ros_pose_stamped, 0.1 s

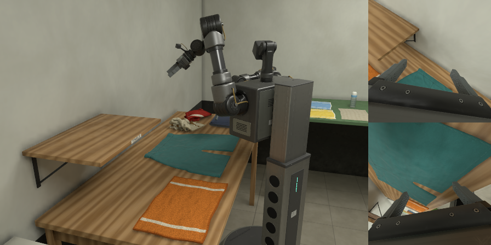R 443 -100 133, -20 53 -82, -39 -82 -43, 110. L 488 293 487, 41 65 -64, 85 -53 0, 110. Base. Camera -962 1310 765, 76 -58 -31, -61 -79 -2
right_pose: {position: {x: 0.4432, y: -0.0997, z: 0.1331}, orientation: {x: -0.941, y: 0.163, z: 0.153, w: 0.254}}
right_gripper: {position: 0.1100}
left_pose: {position: {x: 0.4876, y: 0.2928, z: 0.4871}, orientation: {x: -0.792, y: -0.439, z: -0.370, w: 0.205}}
left_gripper: {position: 0.1100}
base: {forward: 0.0000, left: 0.0000, turn_left: 0.000}

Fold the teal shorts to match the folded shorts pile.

right_pose: {position: {x: 0.4349, y: -0.1216, z: 0.1221}, orientation: {x: -0.980, y: 0.006, z: 0.083, w: 0.182}}
left_pose: {position: {x: 0.4873, y: 0.2918, z: 0.4884}, orientation: {x: -0.792, y: -0.440, z: -0.371, w: 0.205}}
